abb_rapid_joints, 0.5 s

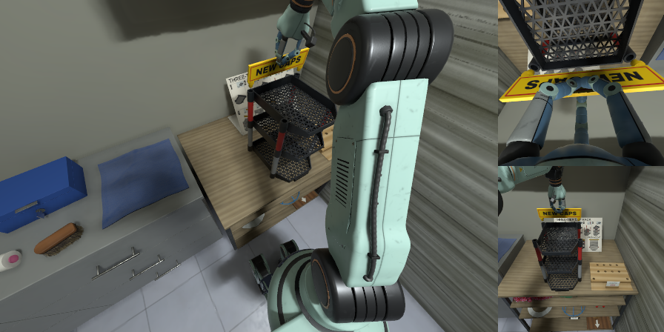R joints 20 25 49 11 84 -83, 581 -167 426, 26 5 -96, 42 89 16, 3, tips 0 -6 146, 7 2 146, -12 9 147. Torso joints 235. Base. Camera 41 182 691, 53 -22 -82, -39 -92 0
MoveAbsJ [20.5,24.7,49.1,11.2,83.9,-83.3], vmax, fine, tool0;
g_MoveTo 2.9;
Set_thumb [0.0,-6.3,146.5];
Set_index [6.5,2.4,145.9];
Set_middle [-12.4,8.6,146.8];
Set_torso [234.9];
Set_base [0.0,0.0,0.0];

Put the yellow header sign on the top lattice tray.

MoveAbsJ [20.4,24.1,53.3,11.4,80.4,-84.5], vmax, fine, tool0;
g_MoveTo 0.0;
Set_thumb [0.0,7.4,139.5];
Set_index [-9.3,-4.7,135.9];
Set_middle [4.5,-3.3,136.7];
